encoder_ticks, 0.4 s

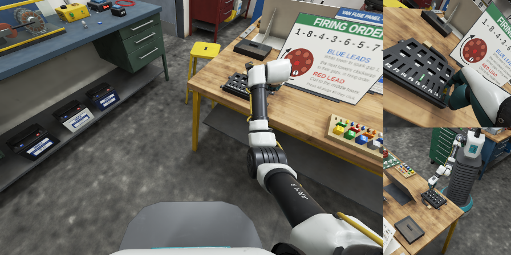R joints 47 8 74 -14 -82 29, 645 -351 49, 4 -3 -100, 82 -58 5, 4, tips 16 34 123, 15 61 125, 6 45 63, -10 43 56, -22 42 51. Torso joints 301. Base. Camera 99 -2 531, 59 -1 -81, -1 -100 0
2578,2135,2894,1887,1111,2382,4,16,34,123,15,61,125,6,45,63,-10,43,56,-22,42,51,301,0,0,2048

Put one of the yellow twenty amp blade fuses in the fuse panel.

2576,2136,2892,1890,1105,2380,0,21,72,104,24,23,104,6,45,63,-10,43,55,-22,42,51,300,0,0,2048
